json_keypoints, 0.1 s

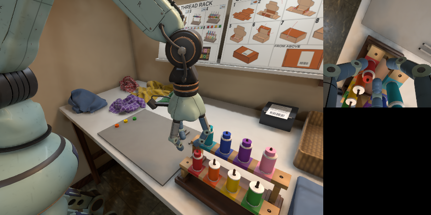R 274 -403 932, 0 -1 -100, 100 -1 0, 36, tips 0 -26 146, 23 13 146, -22 13 146. Base. Camera -17 -615 1228, 62 64 -46, 69 -72 -8
{"arm": {"points": [273.7, -402.6, 1051.7, 246.1, -403.1, 931.6, 302.2, -403.6, 931.8], "thumb": [0.0, -26.1, 146.4], "index": [22.7, 13.1, 146.3], "middle": [-22.5, 12.9, 146.0]}, "base": [0.0, 0.0, 0.000]}

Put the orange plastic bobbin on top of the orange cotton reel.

{"arm": {"points": [276.2, -349.7, 1047.3, 248.1, -349.9, 927.3, 304.7, -350.3, 927.4], "thumb": [0.0, -26.0, 146.4], "index": [22.6, 13.2, 146.3], "middle": [-23.4, 13.6, 146.1]}, "base": [-0.1, -0.1, 0.000]}
